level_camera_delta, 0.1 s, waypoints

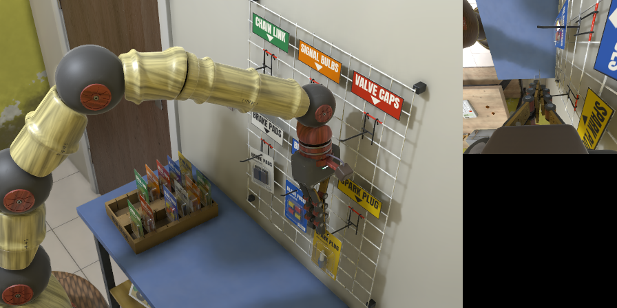R 175 922 892, 10 99 -14, 79 1 61, 0. Base. Camera 1249, -1 64 77, 100 1 0

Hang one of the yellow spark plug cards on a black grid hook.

R507505506500501499499 B500500500
